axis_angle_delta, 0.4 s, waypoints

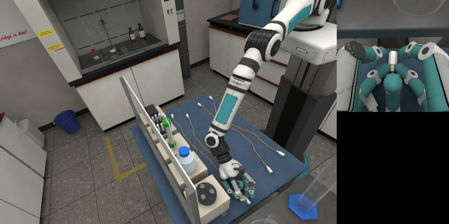R 566 469 17, -18 78 -61, 69 -34 -64, 25, tips 0 -28 146, 27 -9 147, 7 10 147, 12 -17 93, -11 -4 146. Base. Camera 799 718 775, -4 -75 -66, -96 20 -18

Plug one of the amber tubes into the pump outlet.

position: -0.1 0.0 -0.2; rotation: 0.89 -0.06 0.45 0.1; gripper: 2.5; thumb: 0.0 0.0 0.0; index: 0.0 0.0 0.0; middle: 0.0 0.0 0.0; ring: -0.1 0.0 0.0; little: -0.1 0.0 0.0
base: 0.0 0.0 0.0
